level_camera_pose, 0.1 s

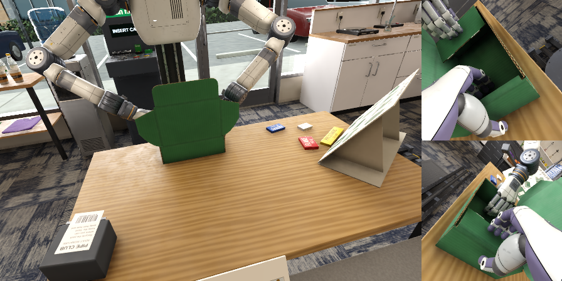R -232 446 791, 25 97 -1, 94 -25 23, 47, tips 15 16 124, 21 78 126, 4 78 125, -13 79 122, -27 80 109. L -22 510 835, 3 100 1, 97 -3 23, 64, tips 15 -6 124, 21 -86 125, 4 -84 125, -12 -79 122, -28 -81 109. Base. Camera 528, -4 53 85, 100 7 0
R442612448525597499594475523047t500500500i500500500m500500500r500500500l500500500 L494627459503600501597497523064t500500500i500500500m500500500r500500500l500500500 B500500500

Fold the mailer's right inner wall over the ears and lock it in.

R442614447512599496597489523045t500503500i500499500m500499500r500494500l500495500 L495631459507600502597493523046t500492500i500507500m500501500
